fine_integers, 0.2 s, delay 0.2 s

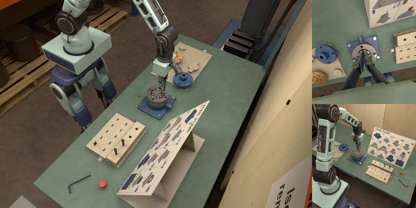R 490 40 134, 1 0 -100, -2 -100 0, 3. Base. Camera 809 -616 924, -29 55 -78, 86 51 4
49043,4034,13373,-31407,240,-121,277,0,0,0

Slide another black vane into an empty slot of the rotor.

49009,4540,11958,-31406,236,-122,0,-18,-2,-1
